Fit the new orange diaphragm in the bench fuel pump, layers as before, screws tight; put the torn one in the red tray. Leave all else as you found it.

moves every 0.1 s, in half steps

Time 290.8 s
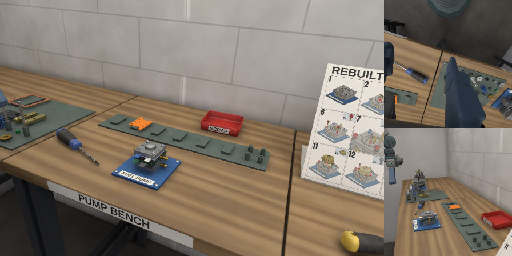C525 R384556379501600500407501537090e379416320

R501498497
E510495
E534481
E568462
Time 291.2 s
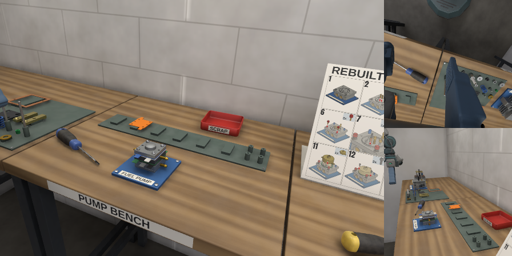C525 R384556379501600500407501537090e379416320

E601443
E624431
E630427
E619434
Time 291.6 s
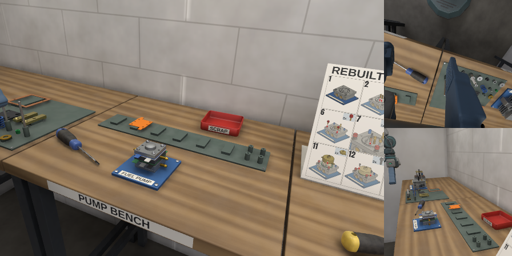C525 R384556379501600500407501537090e379416320

E591449
E555469
hold
hold
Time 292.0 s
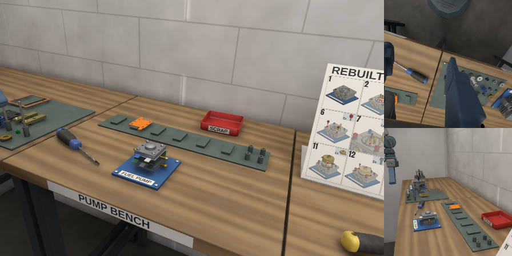C525 R384556379501600500407501537090e379416320

hold
hold
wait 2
B502499500
B509496500
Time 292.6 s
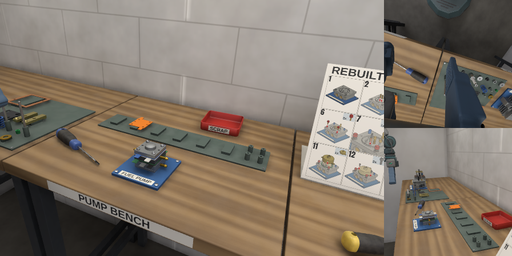C525 R384556379501600500407501537090e379416320

B521490500
B535484500
B546478499
B554475499
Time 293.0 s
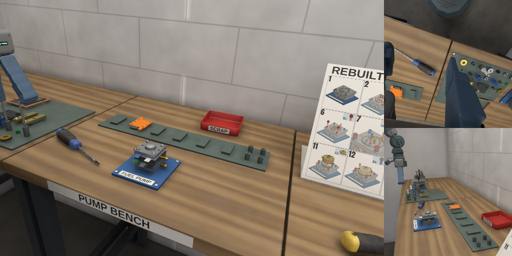C525 R397556391501600500407501537090e389416330

B557473499
B556474500
B552476500
B544480500
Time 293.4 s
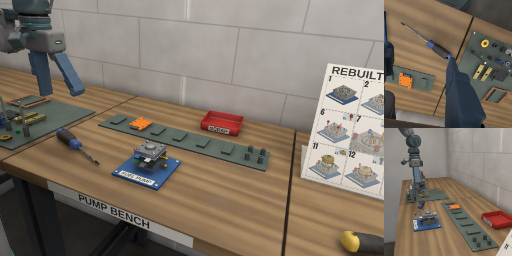C525 R413556406501600500407501537090e407416347

B533485499
B519491500
R496496495
hold
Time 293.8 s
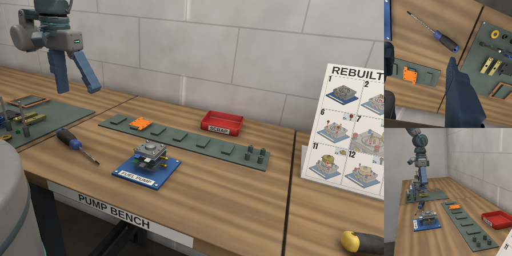C525 R420556413500600500407501537090e414416353

hold
hold
hold
hold
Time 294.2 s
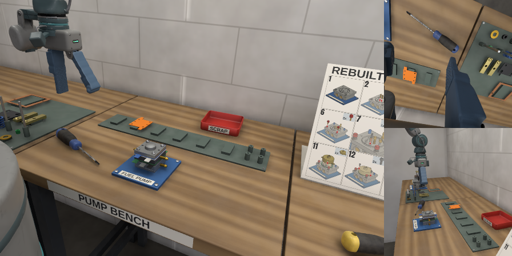C525 R420556413501600500407501537090e414416354

hold
R500502496500490500460
R500510494500476500460
R498522490500456500460
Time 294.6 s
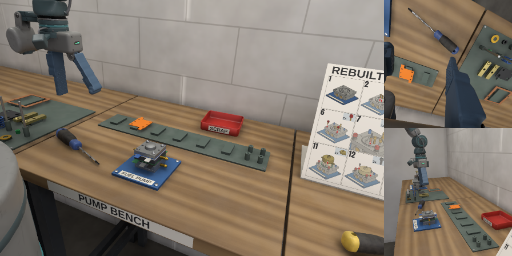C525 R420557412501600500405501530090e414416355

R497530484500440500500
R498534482500430500471
R498536482502428500500
R499536482502428500500
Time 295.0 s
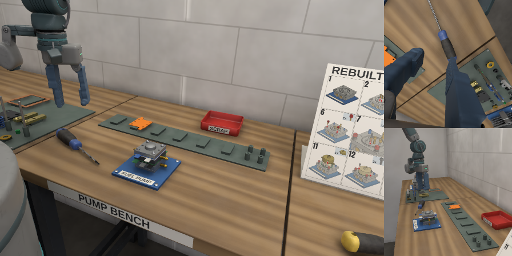C525 R419566409501600500403501477047e414419359

R499536482500428500500
R499534483500428500500
R499534484500430500500
R499534487500444500500
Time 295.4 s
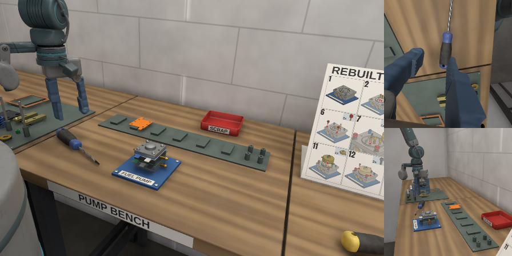C525 R418573406501600500426500433047e415422364

R499532489500460500500
R499522493500480500500
R500512494
R500504497
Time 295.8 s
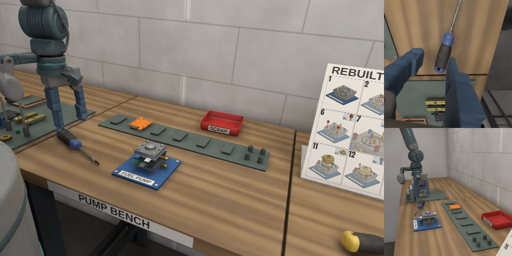C525 R418578405500600500435500424047e415425368

R502500499501500502500
hold
R502498499500500500500
hold
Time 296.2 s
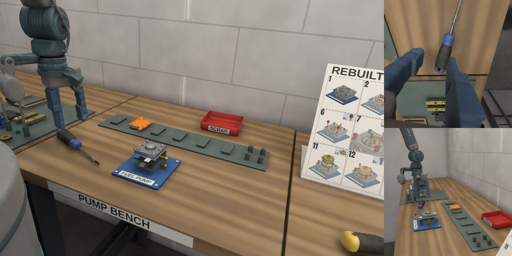C525 R418578405500600500435500424047e415425368

hold
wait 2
R500496497
R500494494
hold
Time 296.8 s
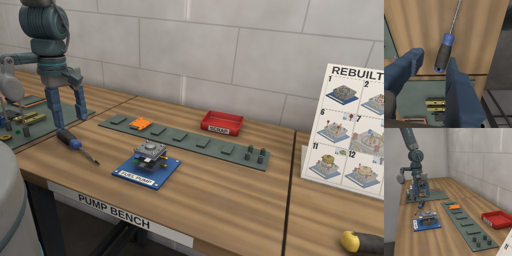C525 R418578405500600500435500424047e415425368

hold
hold
R496516498
R490532498
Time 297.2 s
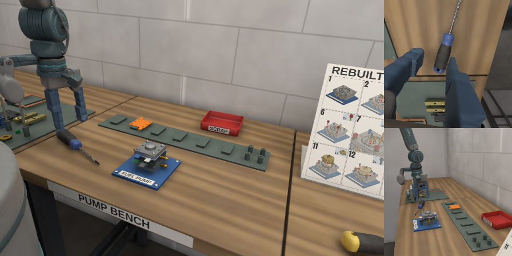C525 R418580405500600500435500424047e415425369

R487548498500502500500
R489550499
R493546498
R497536497501500502460
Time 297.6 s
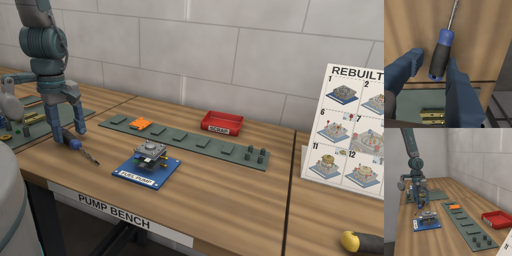C525 R416590405500600500434500424047e414432377

R500524497501500502460
R500514497500500500460
R500504497500500500460
R500504497500500500468
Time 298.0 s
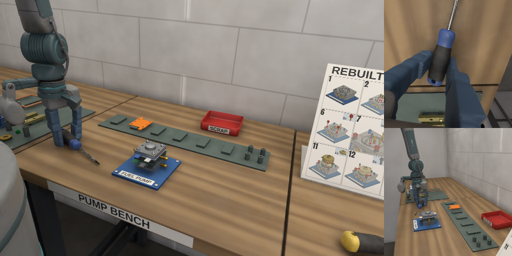C525 R416592405500600500434500425031e414435380

hold
hold
hold
R500496497
R500484497
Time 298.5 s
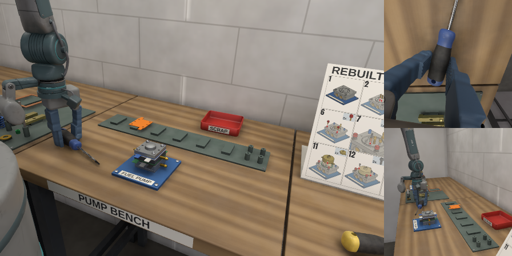C525 R416592405500600500434500425031e414435380

R500462497
R500442497
R508430503503498503500
R520426511507496508500
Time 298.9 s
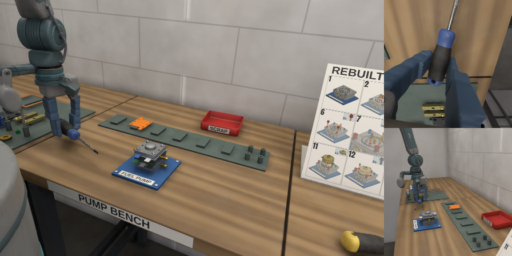C525 R416582405499600501435500424031e414428372

R540424526513492515500
R556424536518490521500
R569428547520486528500
R577434554522484528500
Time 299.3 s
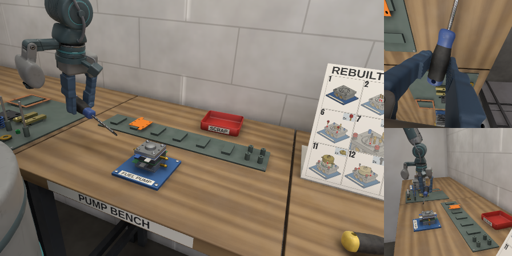C525 R427567412485598510440499420031e424420360

R583438558523482530500
R586442557525482532500
R587446556525482534500
R585452556523484535500
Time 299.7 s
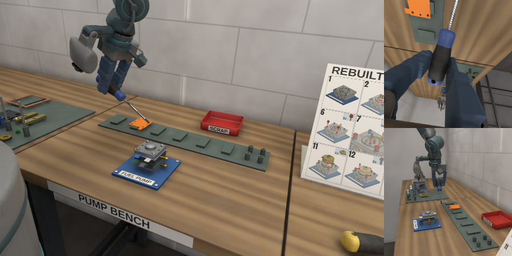C525 R444556424461589522450499413031e439423358

R579470552518484533500
R571492546517486529500
R556516533513490523500
R540530522509494516500
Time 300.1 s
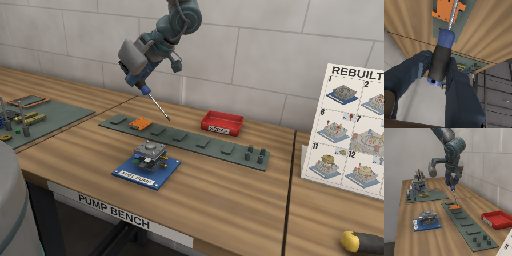C525 R459554434440576526460500409031e456435364

R521526509506496508500
R507516501
hold
hold
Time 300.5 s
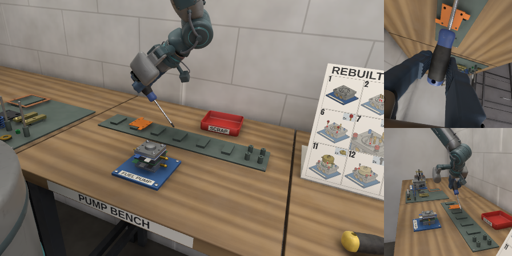C525 R463558435437573527461500408031e461441367

R497498499
hold
hold
R497498499
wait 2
R496498500
hold
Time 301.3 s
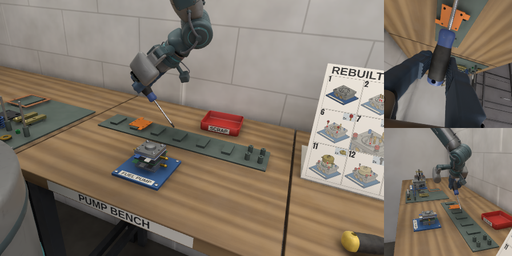C525 R462558435437573527461500408031e461441367

hold
hold
R500502496
R506510493
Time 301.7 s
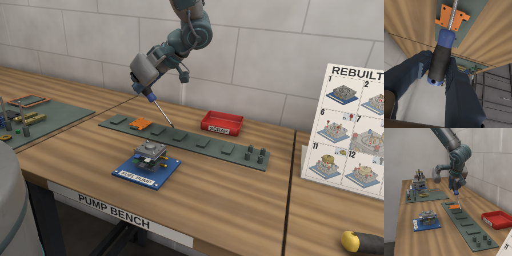C525 R463559435437573527461500408031e461441367

R513518489
R519522488
R519518488
R515512490
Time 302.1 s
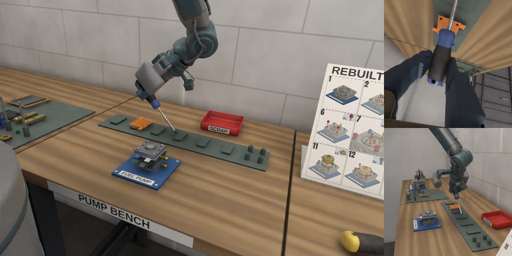C525 R466563433436572527462500408031e464445368

R513506490499502496500
R514504492
R516502492495502493500
R520500490494502489500
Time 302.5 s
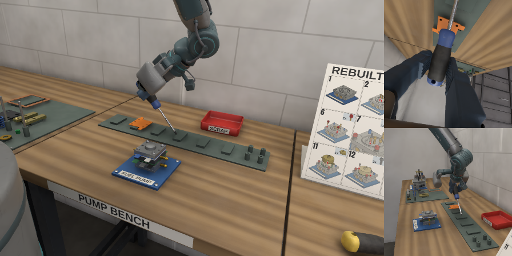C525 R467563432436573526462501407031e465445367

R526494488492504484500
R533490486489504476500
R540486481485502471500
R545484479483502468500
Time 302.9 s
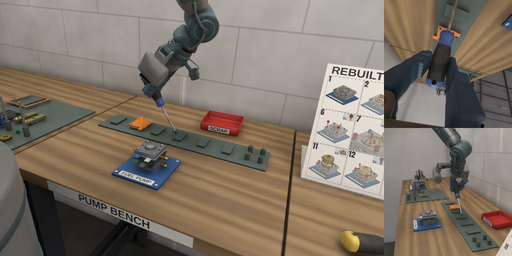C525 R472559430448583522462501407032e461440365

R551484476482504464500
R555484475480504460500
R554486473480502460500
R554488472480502461500
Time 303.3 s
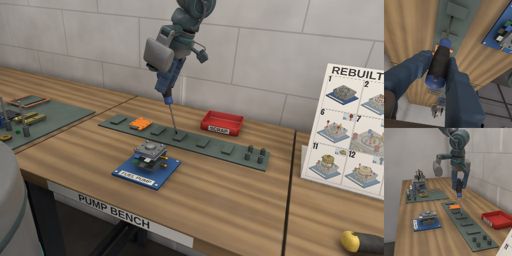C525 R483556426472595512461500408032e455433362

R552492473481502464500
R547494477484502466500
R541496479487500469500
R532498484489500474500
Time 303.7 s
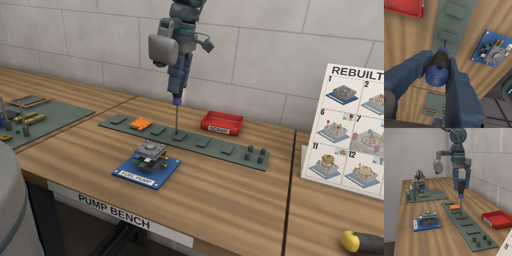C525 R492555422493600503461500408031e451430361

R521498489492500482500
R512498493495500487500
R506498493
R502498495496500495500
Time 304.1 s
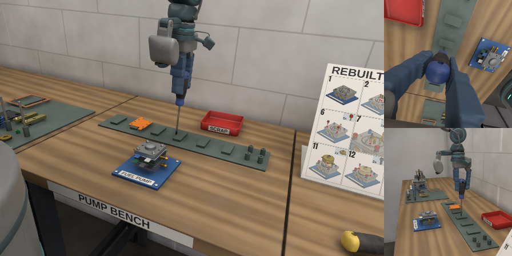C525 R495555422499600501461501408031e450430361

hold
hold
hold
R497486497499508498500
R494472496499520498500
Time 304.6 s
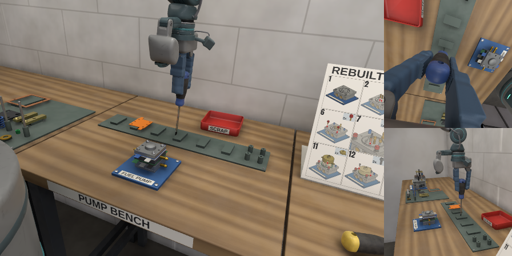C525 R495554422500600500459500409031e450429361

R489452494499548498500
R482442491500574500500
R478440488500596500500
R477450485498608501500
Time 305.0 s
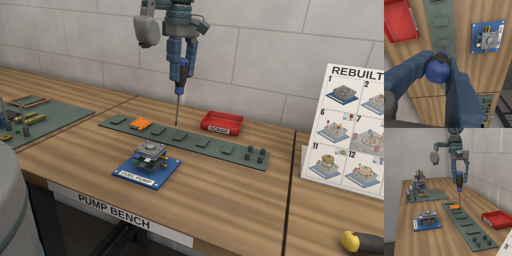C525 R492544420501600500422500437031e445424356

R478462482499616502500
R477474479499620502500
R476480474500620500500
R476484474500616500500
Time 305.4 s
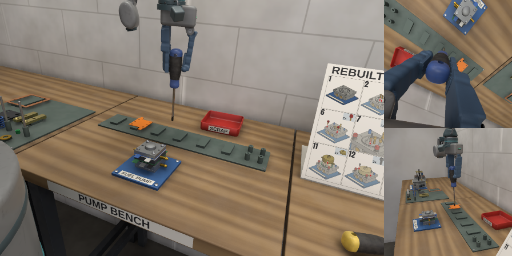C525 R489539417500600499400500506031e441420351

R478488475500614500500
R482490475500614500500
R487494471500614500500
R489496469500614500500
